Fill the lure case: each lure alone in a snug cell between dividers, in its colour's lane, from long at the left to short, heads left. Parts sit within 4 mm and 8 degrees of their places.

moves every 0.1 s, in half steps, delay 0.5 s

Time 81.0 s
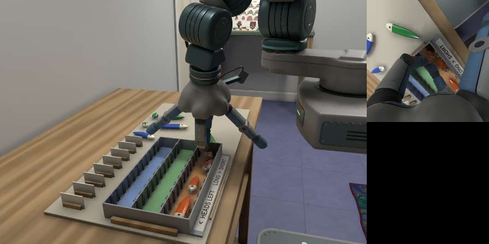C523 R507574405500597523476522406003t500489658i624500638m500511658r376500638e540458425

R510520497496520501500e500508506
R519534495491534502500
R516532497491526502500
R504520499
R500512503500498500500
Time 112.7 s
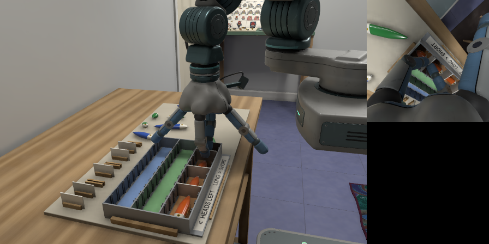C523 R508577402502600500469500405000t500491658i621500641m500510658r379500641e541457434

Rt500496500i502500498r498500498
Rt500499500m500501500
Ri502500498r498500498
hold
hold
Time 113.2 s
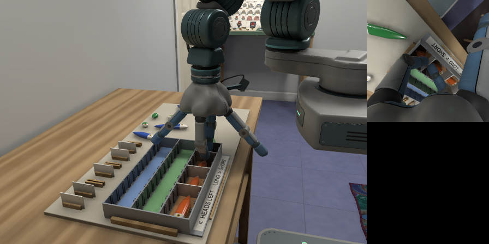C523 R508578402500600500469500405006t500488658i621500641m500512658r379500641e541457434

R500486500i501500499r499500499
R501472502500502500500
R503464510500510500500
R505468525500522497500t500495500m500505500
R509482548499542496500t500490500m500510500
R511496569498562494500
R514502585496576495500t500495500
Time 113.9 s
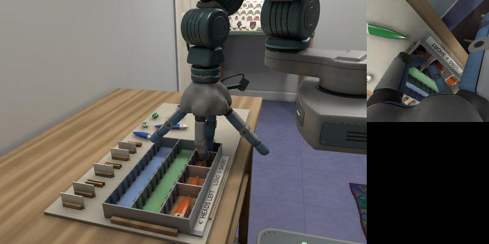C523 R508578402500600500469500405012t500484658i623500639m500516658r377500639e541457434

R516502591496584495500
R517506588493580495500
R515510576495572497500
R511512556496552498500
R507510536499532498500
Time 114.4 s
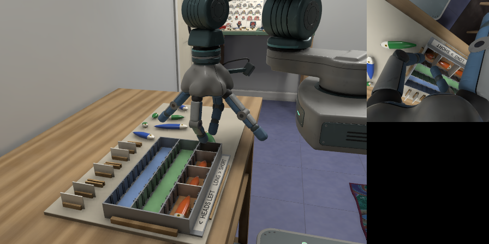C523 R510570411502600498443500418028t500476658i624500638m500523658r376500638e547453443

R503508519499516498500
hold
hold
hold
R496520495
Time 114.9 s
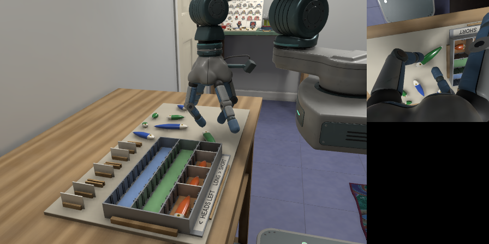C523 R514572432502600492404499471032t500475658i624500638m500525658r376500638e554451456

R491538492499500498500
R487542490497502500500
R489536491
R496526495497500500500
R499518498t500506500m500494500
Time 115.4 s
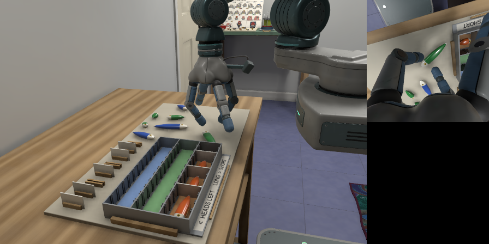C523 R514572434502600491403500478032t500475658i624500638m500525658r376500638e554451457

R498512501e502506506
R500508500t500506500m500494500e503504503
Rt500506500m500494500e504498502
Rt500506500m500494500
Rt500502499m500497499
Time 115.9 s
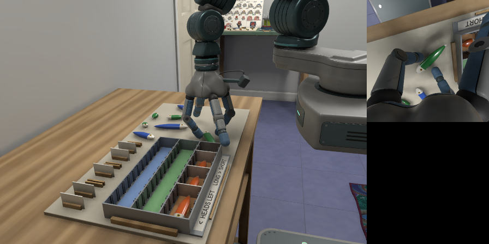C523 R512580432502599490402500478032t500475658i624500638m500525658r376500638e544455454

Rt500502498i499500501m500497498r501500501
Ri498500502r502500502
hold
Ri498500502r502500502
R500496500
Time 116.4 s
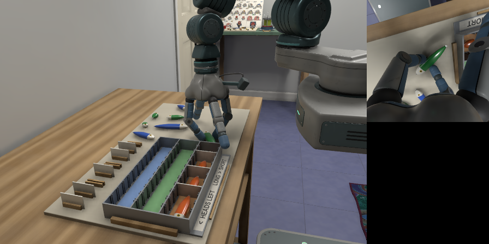C523 R512582432503599489402500478018t500482659i624500638m500519658r376500638e544456454

R500482500
R500464500
R498448501500498500500
R493448514500490500500
R485458531500476500500
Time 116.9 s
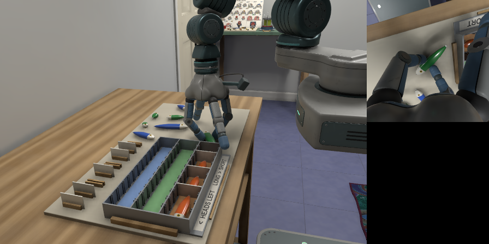C523 R512582432503599489402500478018t500482658i622500640m500519658r378500640e544456454

R474476556500458500500
R465492579500440500500
R456500597502428499500
R451502604502422499500
R451504607500420500500
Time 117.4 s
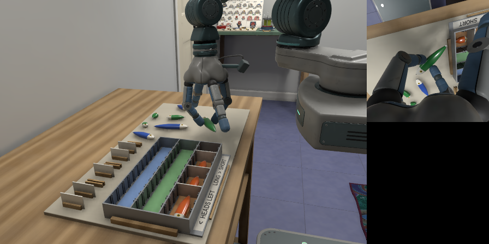C523 R511571434503599489404500473018t500482658i621500641m500519658r379500641e552452457

R452504608501418502500
R451504607501418502500
R450504605501418502500
R451512607501420502500
R451522607501420502500
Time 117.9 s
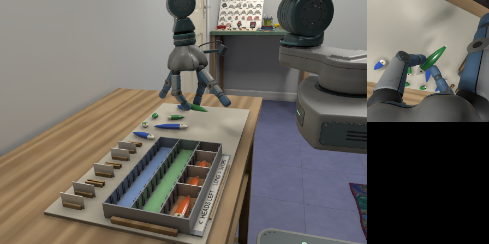C523 R502568454508599492430500428018t500482658i621500641m500519658r379500641e548454465

R455532596503426503500
R462538579504438502500
R474540556504456502500
R483540530501474502500
R492536512501488502500
